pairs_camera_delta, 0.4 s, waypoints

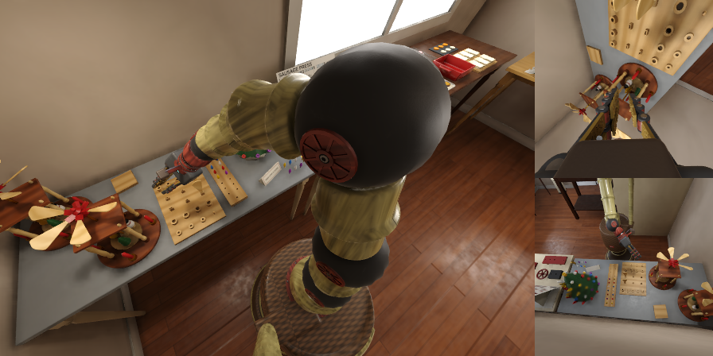R -353 28 662, -71 41 57, 57 81 13, 20. Base. Camera 1590, 0 -54 -84

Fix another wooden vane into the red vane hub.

position x=+34 y=-38 z=+90 rotation rx=-5.1 ry=+27.8 rz=-8.0 | base forward=+0 left=+0 turn_left=+0.0
